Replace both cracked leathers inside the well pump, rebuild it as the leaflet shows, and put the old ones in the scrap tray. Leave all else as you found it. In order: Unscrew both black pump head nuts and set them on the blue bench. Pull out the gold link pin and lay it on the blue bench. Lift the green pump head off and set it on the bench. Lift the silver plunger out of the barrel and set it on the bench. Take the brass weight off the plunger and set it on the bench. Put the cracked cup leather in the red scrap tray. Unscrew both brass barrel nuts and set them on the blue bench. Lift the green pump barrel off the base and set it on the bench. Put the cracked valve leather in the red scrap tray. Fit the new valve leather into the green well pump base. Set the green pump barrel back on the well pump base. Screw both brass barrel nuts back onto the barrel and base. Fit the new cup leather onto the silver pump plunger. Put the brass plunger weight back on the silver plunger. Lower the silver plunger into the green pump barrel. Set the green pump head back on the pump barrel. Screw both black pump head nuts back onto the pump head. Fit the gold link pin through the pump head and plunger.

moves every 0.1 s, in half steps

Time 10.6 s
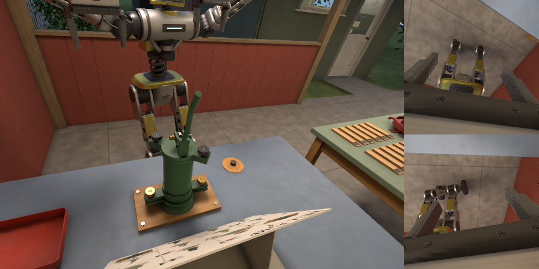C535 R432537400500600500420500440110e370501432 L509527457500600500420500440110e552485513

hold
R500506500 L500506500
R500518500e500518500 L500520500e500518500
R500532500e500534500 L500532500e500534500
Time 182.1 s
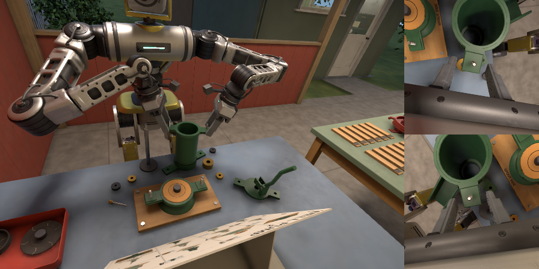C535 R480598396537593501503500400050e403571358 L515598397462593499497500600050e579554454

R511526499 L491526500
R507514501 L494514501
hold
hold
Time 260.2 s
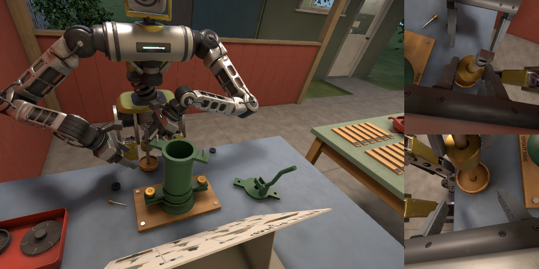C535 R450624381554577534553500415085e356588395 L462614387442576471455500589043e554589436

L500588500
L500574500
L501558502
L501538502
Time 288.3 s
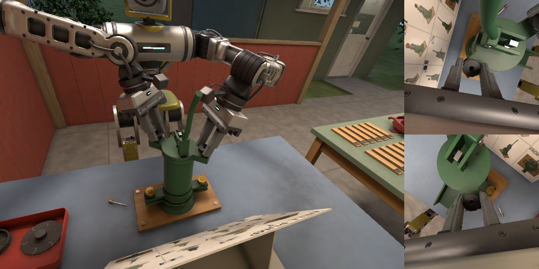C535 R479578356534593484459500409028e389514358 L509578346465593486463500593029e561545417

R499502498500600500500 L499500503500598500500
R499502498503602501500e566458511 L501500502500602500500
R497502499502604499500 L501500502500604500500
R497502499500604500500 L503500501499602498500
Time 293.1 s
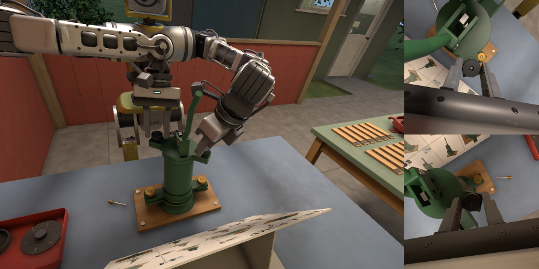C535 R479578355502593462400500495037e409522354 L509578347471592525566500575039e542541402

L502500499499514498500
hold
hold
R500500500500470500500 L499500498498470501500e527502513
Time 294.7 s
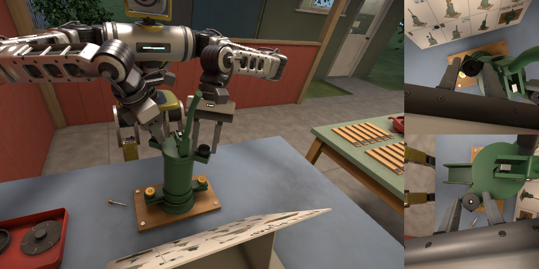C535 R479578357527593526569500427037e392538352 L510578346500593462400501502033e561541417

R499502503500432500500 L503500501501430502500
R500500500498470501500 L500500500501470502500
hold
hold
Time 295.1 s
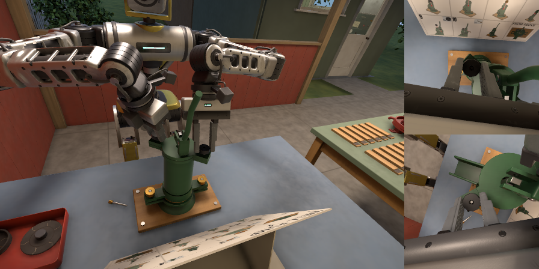C535 R479578357521593531583500444028e397539352 L510578346508593463402500479029e558540414

R502500499500522500500 L498502501500522500500
R502500499500550500500 L497502499500550500500e518504518
R501500497500578500500 L497502499501578502500
R501500497500598500500 L496502500500598500500
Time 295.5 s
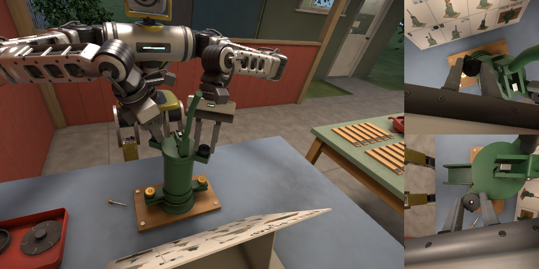C535 R479578357532593520552500415028e392539352 L510578346492593463402500522029e562541417

R501500497498606501500e466476508 L496502502500604500500
R501500497500604500500 L498502501500604500500
R501500497500602500500 L498502501500604500500
R500500496500604500500 L498502501500604500500
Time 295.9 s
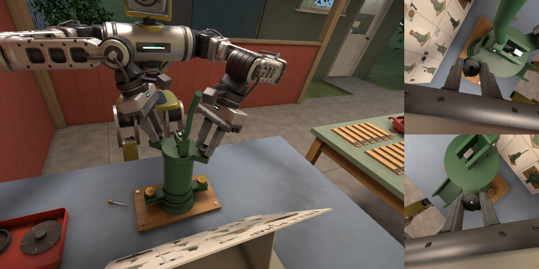C535 R479578356536593492478500402028e387534354 L509578346468593479445500583029e563544418

R498500496500604500500 L499502503500604500500
R498502496500606500500e549470495 L499502503499606498500e459492460
R498502496500608500500 L501502502499608498500
R497502499502608499500 L501502502499606498500
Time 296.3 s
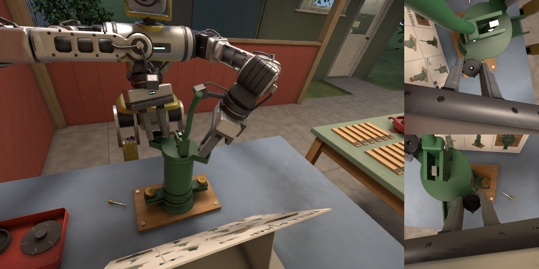C535 R479578356520593468416500446028e397529353 L509578347463592508520500598029e554543410

R497500499502604499500e572482499 L501502502499602498500
R497500499500582500500 L503502501499582498500
R498500501500556500500 L502502499499556498500
R500500500502530499500 L502502499499530498500
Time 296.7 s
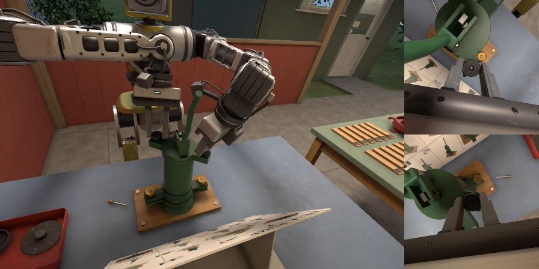C535 R478578355501593462400500497028e409526353 L509578347472592525567500574029e542540402

hold
hold
R500500500500500500510 L501502497499500498510
L501502497499500498509
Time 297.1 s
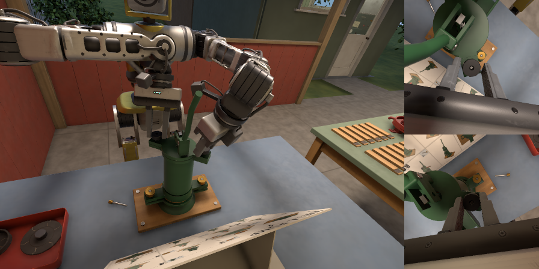C535 R478578355500593463400500499028e410526353 L509578347472593526569500573037e541540402

hold
hold
R500500500500494500500 L500498500500494500500
R502500499500458500500 L500500500500458500500
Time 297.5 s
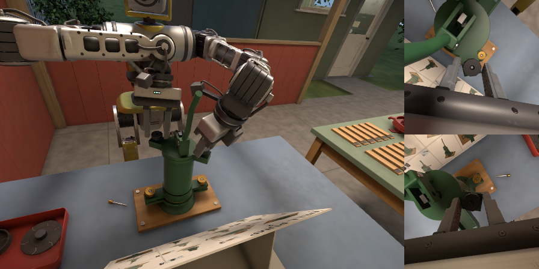C535 R479578355502593463400500493038e410526353 L509578347472593524565500576038e541540402

R503502501500414500500e438508498 L499500498500414500500e567514540
R503500501500392500500 L499500498500390500500
R502500504500388500500 L499498498500386500500
R502500504502390499500 L499500498500390500500
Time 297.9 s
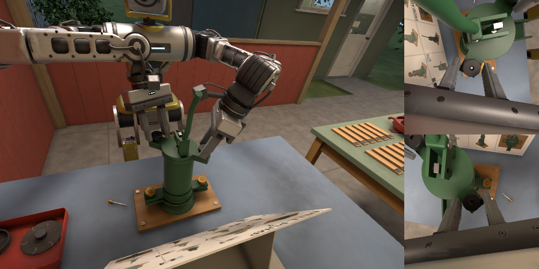C535 R479578356528593475433500425038e396529353 L509578346463593497492500600038e555544411

R501500502500392500500e445522506 L501500497501394502500e549500543
R501500502500394500500 L501500497501396502500
R501500502500396500500 L503500496501396502500
R501502502500396500500 L501500497500396500500
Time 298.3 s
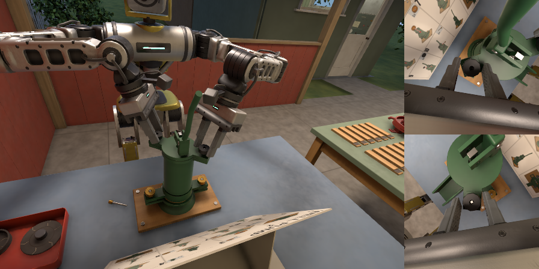C535 R479578356537593502504501400038e387535354 L509578346476593472425500566038e563543419

R501500502499394498500 L502500499500394500500
R499500503499392498500e532514493 L502500499500392500500
R499500503500396500500 L504500498501396502500
R499500503498408501462 L502500499499408503462
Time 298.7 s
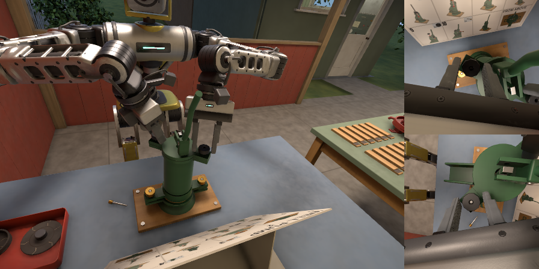C535 R479578357526593528572501431037e393538352 L510578345502593463400500496038e561540416

R499500503499442498500 L503500501498444501500
L501500502500478500500
hold
R500500500498506501500 L498500501500506500500
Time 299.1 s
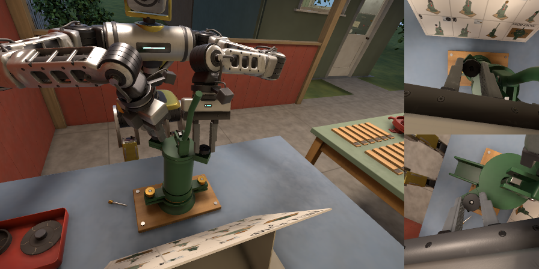C535 R479578357521592532583500444027e397540352 L510578345508593463402500479029e558539414

R502500499498530501500 L498500501500530500500e514496513
R501500497498558501500e469490505 L498500501502558499500
R501502497498584501500 L496500502502586499500
R501502497498600501500 L496500502502602499500
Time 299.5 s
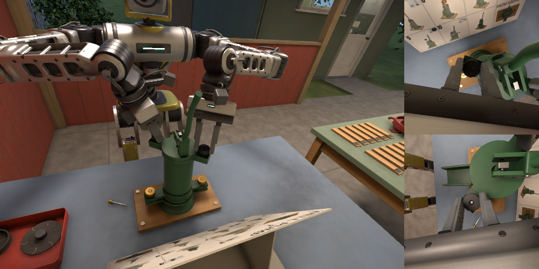C535 R479578357533593518547500412027e391538353 L510578345490593464404500527029e562540418

R501502497498606501500 L496500502500606500500
R500502496498604501500e485470505 L497500504500604500500
R500502496500604500500 L499500503500604500500
R498502496501604502500 L499500503500604500500
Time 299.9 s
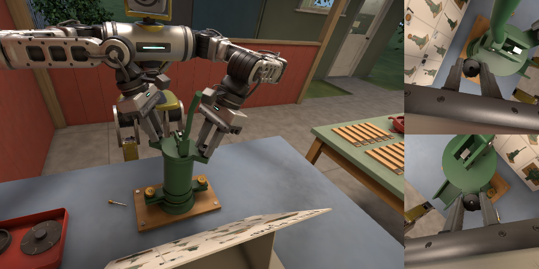C535 R479578356537593493482500402027e387533354 L509578346469593478442500581029e562543418

R498502496501604502500 L501500502499604498500
R498502496501606502500 L502500504499606498500
R497502499501608502500e565468496 L502500504499606498500
R497502499500608500500 L503500501499606498500
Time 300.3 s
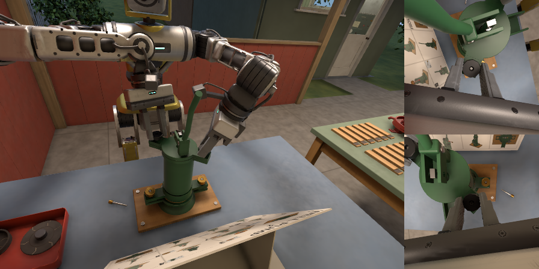C535 R479578355519593467413500451027e398528353 L509578347463593510525500597029e553543409

R497502499500598500500 L503500501499598498500
R497502499500574500500 L503500501499574498500
R498502501500548500511e522498500 L502500499499548498510e466482481
R500502500500524500500 L502500499499522498509
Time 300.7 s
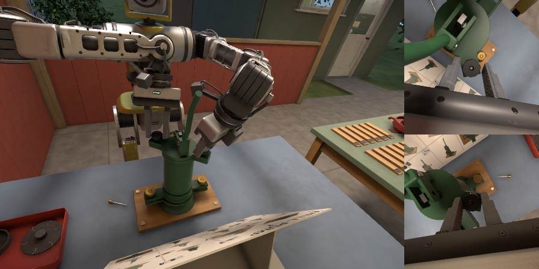C535 R478579355501593462400500497038e409525353 L509578347472593526568500574039e542540402

L501500497500506500500
hold
R501498502502486499500 L500500500500486500500
R503500501502444499500 L499502498499444498500
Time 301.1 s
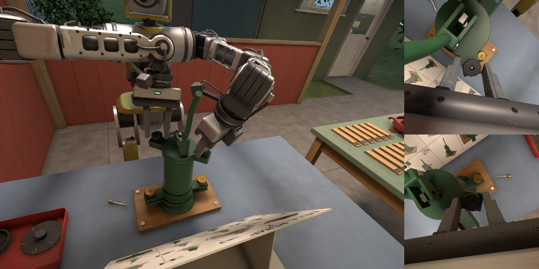C535 R479578355504593463401500490038e409525353 L509578347471593523562500579038e542540402

R503500501500404500500e431508497 L499502498499406498500
R501500502500388500500 L499500498498388501500
R501500502500388500500 L499498498499386503500
R501502502500392500500 L500500496501390502500e553508547
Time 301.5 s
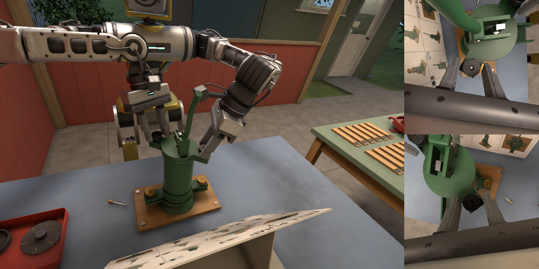C535 R479579356529593477438500421038e394529353 L509578346463593494486501599038e557544412

R503500501500394500500 L500500496501394502500
R502498504500396500500 L501498497501396502500
R501500502500396500500 L502500499501396502500e519486520
R501500502500394500500 L504500498500396500500
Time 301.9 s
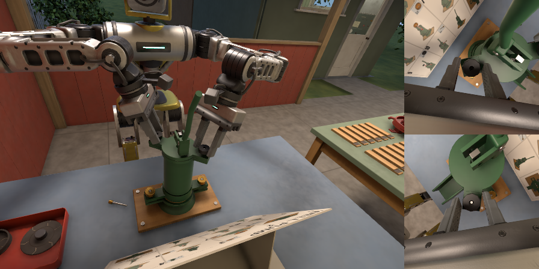C535 R479578356537593504510501400038e387535354 L509578346477593470421501562038e563542419

R499500503497392499500 L502500499501394502500
R499502503499394498500 L502500499501394502500
R499500503500398500500e546510492 L502500499501398502500e476478474
R499500503500416500462 L502500499500416500462
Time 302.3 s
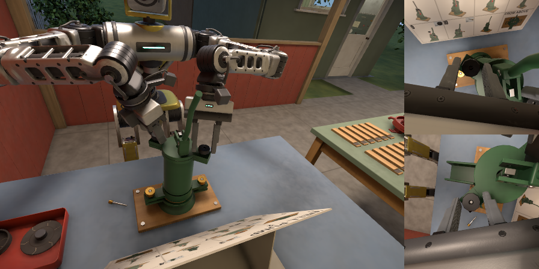C535 R479578357524593529575501434038e394538352 L510578345503593462400500492038e561539416

R498500501499454498500 L503500501500454500500
R500500500
hold
R500500500498512501500 L498500501501512502500
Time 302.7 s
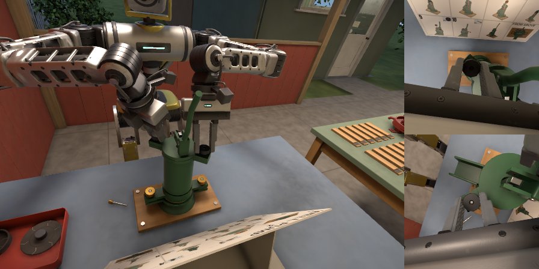C535 R479578357521592532582500443027e397539352 L510578345508593463402500480028e558537414

R502500499498538501500 L498500501501538502500
R501500497498566501500 L496500502500566500500
R501502497498590501500e457482508 L496500502500590500500
R501502497500604500500 L496500502502604499500
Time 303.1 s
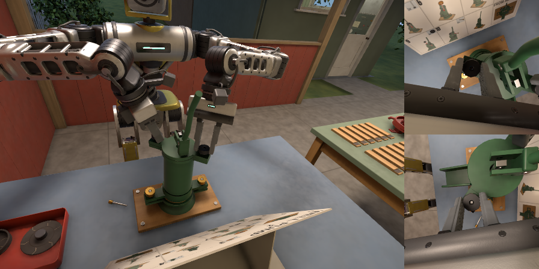C535 R479578357534593516542500409027e390537353 L510578345488593464405500532028e562540418

R501502497500606500500 L496500502502606499500
R500502496500604500500 L499500503502604499500
R500502496500602500500 L499500503500604500500
R498502496500604500500e526468498 L499500503500604500500e477502473
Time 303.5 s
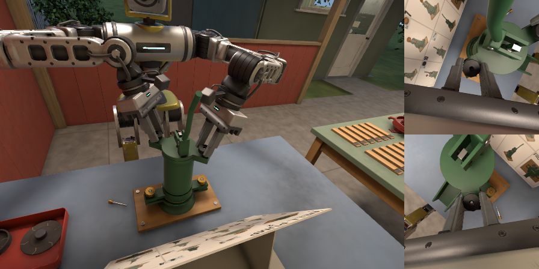C535 R479578356536593488468500405027e388533354 L509578346466593483455500589028e562543418

R498502496500606500500 L499500503500604500500
R498502496500608500500 L501500502500606500500
R497502499500608500500 L501500502500608500500
R497502499500606500500e576478499 L503500501499606498500
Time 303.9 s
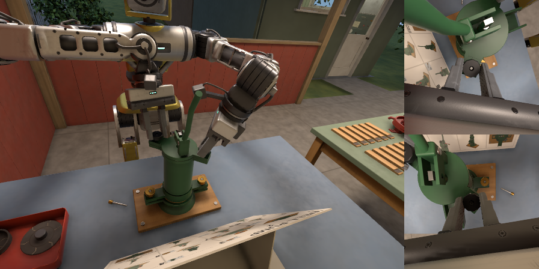C535 R479578355516593466410500456027e399527353 L509578347464592512531500595028e552543409

R497502499500592500500 L503500501499590498500
R498502501500568500500 L502500499499566498500
R498502501500540500500 L502500499499540498500
L502500499499518498500
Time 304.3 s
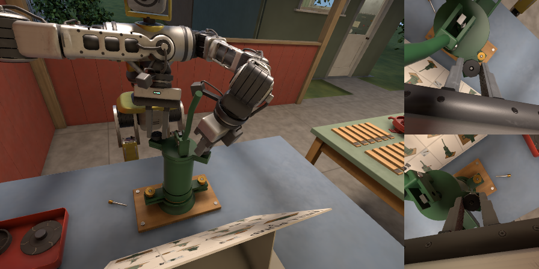C535 R478578355501593462400500498027e409525353 L509578347472592526568500573028e541540402

hold
L501500497
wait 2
R500500500500500500511 L501500497497498499510
hold
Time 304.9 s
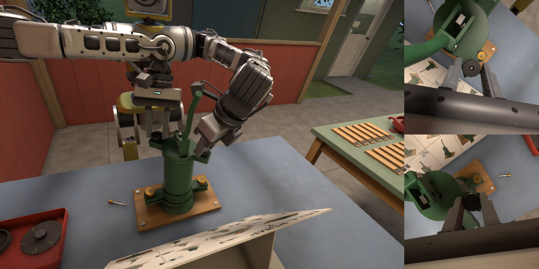C535 R478578355501593462400500498038e410525353 L509578347472593525568500573038e541540402

hold
hold
R500500500502476499500e482496500 L500500500500476500500e519498511
R503500501502430499500 L499502498500430500500
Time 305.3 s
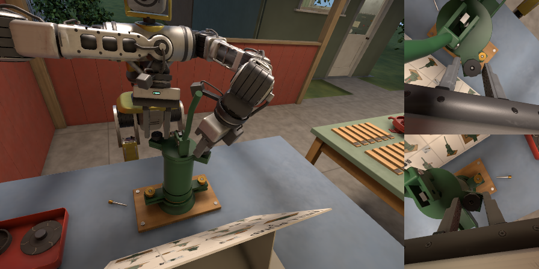C535 R479578355506593463401500485038e408524353 L509578347470593521558500582038e543540403

R503500501500398500500 L501500497500398500500
R504500503500388500500 L499500498500388500500
R503500501500388500500e428522505 L499500498501388502500e562506551
R501500502500392500500 L501500497501392502500
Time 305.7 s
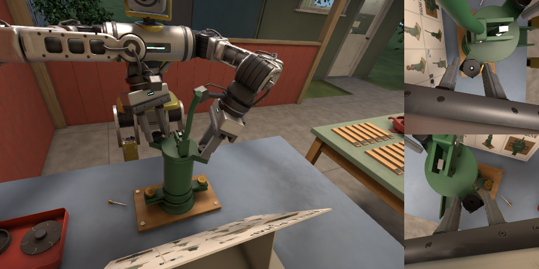C535 R479578356531593479443500418038e393529353 L509579346464593492480501598038e557543413

R502500504500394500500 L501500497501394502500
R502500504500396500500 L501500497501396502500
R501500502500396500500 L501500497501396502500
R499500503500394500500 L503498496500394500500
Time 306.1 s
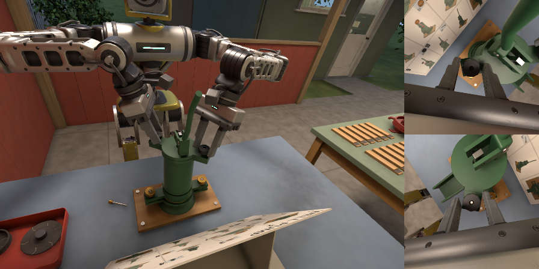C535 R479578356536593506516501401038e387535354 L509578346479593469418500557038e563542419

R499502503499392498500e528536493 L504500498500392500500e494476492
R499502503499394498500 L502500499501396502500
R498502501497400499462 L503500501501400502462
R498500501497428499500 L503500501500428500500
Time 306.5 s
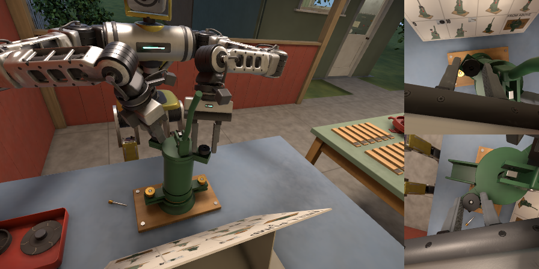C535 R479579357523593529578500438027e395540352 L510578346505593463401500487028e560538416

R498500501500466500500 L500500500500466500500
R500500500
hold
R502500499500520500500 L498500501500520500500
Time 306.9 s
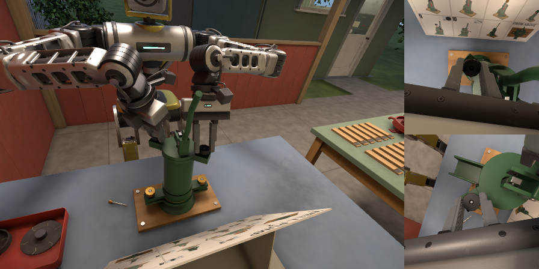C535 R479579357521593531582500443027e397541352 L510578346508593463402500480028e558537414

R502500499500548500500 L497500499500548500500
R502500499498576501500 L497500499501576502500e527510527
R502500499500596500500 L496500500501596502500
R501500497500604500500 L496500502500604500500
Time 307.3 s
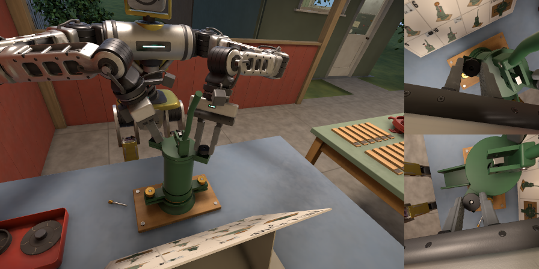C535 R479579356535593513536500407027e390539353 L510578346486593466408500538027e563539418

R501500497502604499500e479476506 L496500502500604500500
R501500497502604499500 L498500501500604500500e495510494
R501500497500604500500 L498500501500604500500
R499500498500604500500 L499500503500604500500
